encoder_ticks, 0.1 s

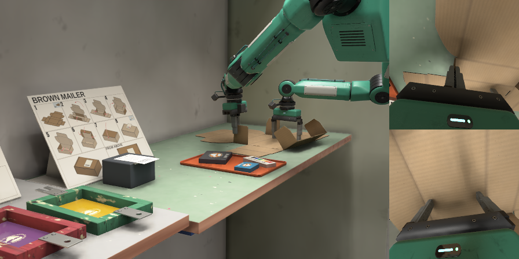R joints 30 22 -44 84 35 -92 -64, 588 -186 21, 0 0 -100, 98 19 0, 108. L joints 54 -1 -59 44 48 -84 49, 697 2 53, -8 -2 -100, 20 -98 0, 2. Torso joints 795. Base. Camera -834 1398 418, 78 -60 -17, -61 -79 0
2388,2300,1545,2999,2441,1000,1319,108,2663,2040,1375,2549,2589,1087,2604,2,795,0,0,2048

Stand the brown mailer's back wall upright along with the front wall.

2382,2303,1539,3009,2441,1000,1312,108,2645,2049,1374,2590,2585,1076,2626,0,796,0,0,2047
